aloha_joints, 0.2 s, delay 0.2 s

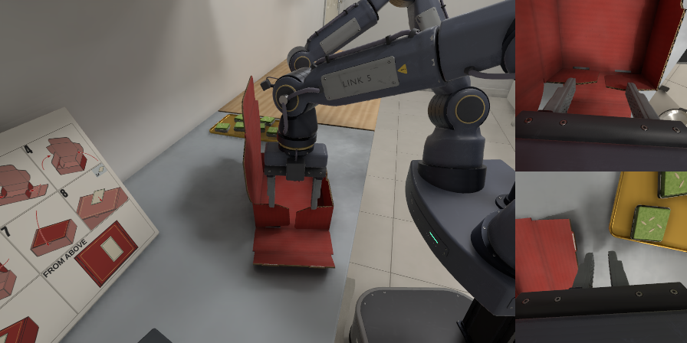R joints 2 26 -8 98 -21 47 6, 495 -297 37, 14 0 -99, -5 -100 -1, 20. L joints -9 37 14 86 -30 67 -58, 503 93 76, 1 -1 -100, -100 6 -1, 72. Torso joints 442. Base. Camera 550 616 468, 4 -85 -53, -100 -3 -2
[-0.165, 0.653, 0.245, 1.503, -0.516, 1.173, -1.019, 0.66, 0.032, 0.452, -0.133, 1.707, -0.359, 0.824, 0.107, 0.18, 0.442, 0.000, 0.000, 0.000]

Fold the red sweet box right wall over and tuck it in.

[-0.159, 0.670, 0.240, 1.514, -0.518, 1.154, -1.015, 0.67, 0.035, 0.475, -0.140, 1.721, -0.369, 0.782, 0.118, 0.18, 0.441, 0.000, 0.000, 0.000]
